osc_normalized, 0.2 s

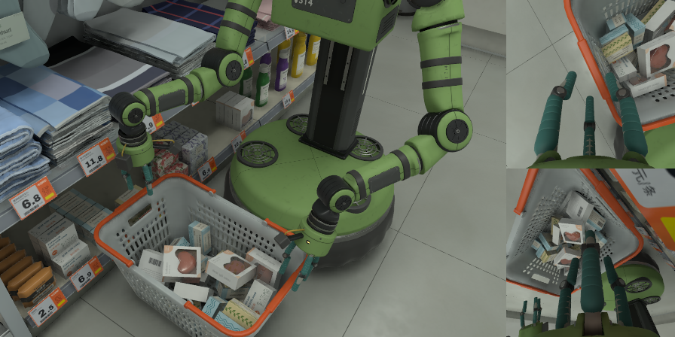R 506 -255 365, -3 3 -100, -30 -95 -2, 51. L 487 187 300, 39 -10 -91, -4 -99 9, 51. Camera 1073 402 1149, -65 -38 -65, -54 84 5

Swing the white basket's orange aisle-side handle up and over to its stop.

[-0.082, -0.077, -0.065, -0.174, -0.080, 0.121, -0.01, 0.000, 0.000, 0.000, 0.000, 0.000, 0.000, -0.01]
